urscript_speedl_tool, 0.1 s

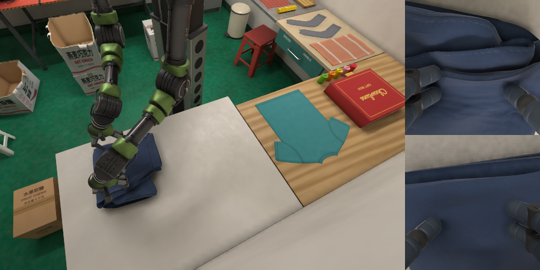R -368 780 383, 4 99 -9, 93 0 38, 63, tips 0 -39 145, 12 41 146, -12 40 147. L -323 806 198, 0 100 0, -93 0 -37, 60, tips 0 39 146, 12 -38 147, -12 -38 147. Base. Camera 865, 4 87 50, 100 -5 0

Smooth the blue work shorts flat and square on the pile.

speedl(in_tool([-0.010, -0.006, 0.044, 0.00, 0.00, 0.00]), a=5) # right
rq_move(146) # right
set_thumb([0.000, 0.087, -0.011]) # right
set_index([0.000, -0.067, -0.010]) # right
set_middle([0.000, -0.066, -0.010]) # right
speedl(in_tool([0.000, 0.000, 0.000, 0.00, 0.00, 0.00]), a=5) # left
rq_move(130) # left
set_thumb([0.000, 0.000, 0.000]) # left
set_index([0.000, 0.000, 0.000]) # left
set_middle([0.000, 0.000, 0.000]) # left
set_base([0.000, 0.000, 0.00])
